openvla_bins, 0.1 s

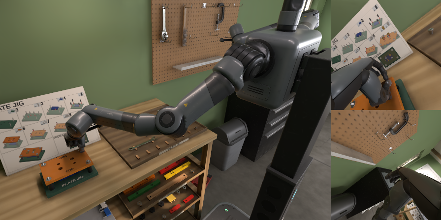R 480 -388 1379, 29 72 64, 28 -70 66, 96, tips 17 -13 122, 29 106 123, 6 107 125, -18 107 121. L -388 178 922, -4 87 49, 70 37 -61, 2, tips 18 -32 109, 25 -57 110, 6 -45 64, -14 -43 57. Base. Camera 687, 1 -87 -49

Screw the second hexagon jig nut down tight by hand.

128 128 128 128 128 128 255 128 128 128 128 128 128 128 128 128 128 128 128 128 128 128 128 128 128 15 128 129 128 128 127 128 128 128 128 128 128 128 128 128 128
